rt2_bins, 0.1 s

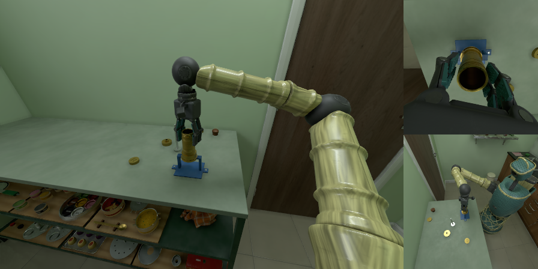R 588 -130 165, 1 1 -100, 72 69 1, 59. Base. Head -19 28. Camera 137 -30 421, 84 -28 -47, -32 -95 0

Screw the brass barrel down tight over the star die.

0 128 128 128 127 128 162 120 128 128 128 128 128
